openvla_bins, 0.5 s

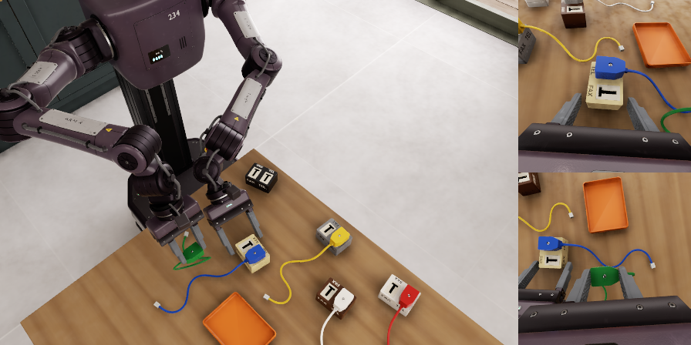R -153 177 1002, 28 78 55, -76 53 -38, 44. L -37 173 1111, 42 89 21, -83 46 -32, 74. Camera 1816, -2 -60 -80

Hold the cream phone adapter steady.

128 128 128 128 128 128 79 129 130 128 128 128 128 78
